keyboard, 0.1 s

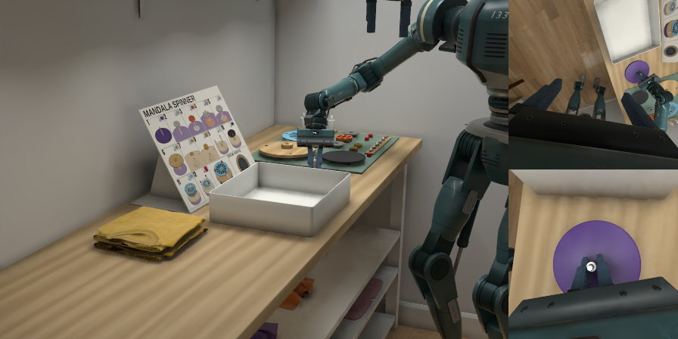R 182 633 2188, -5 88 -46, -100 0 10, 14. L 326 190 1891, 0 100 0, -52 0 86, 110. Base. Camera 668, 0 28 96, 100 0 0

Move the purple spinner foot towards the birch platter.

R> f6 s2 i1 z22
